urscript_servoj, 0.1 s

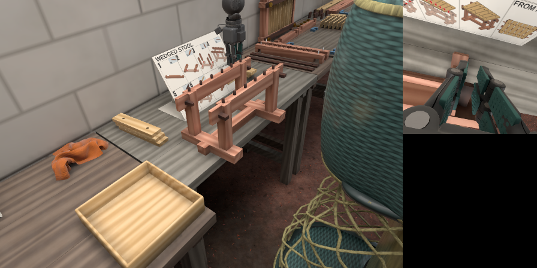R joints 147 25 20 119 -47 -45 51, 639 -205 1000, 0 0 -100, -15 -99 0, 18. Torso joints 619. Base. Camera 37 747 1438, 54 -61 -59, -79 -60 -10
servoj([2.5732, 0.4318, 0.3566, 2.0762, -0.8207, -0.7841, 0.8911])
rq_move(215)
set_torso([0.619])
set_base([0.000, 0.000, 0.0000])

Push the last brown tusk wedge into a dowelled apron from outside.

servoj([2.5810, 0.4329, 0.3575, 2.0881, -0.8196, -0.7850, 0.8960])
rq_move(255)
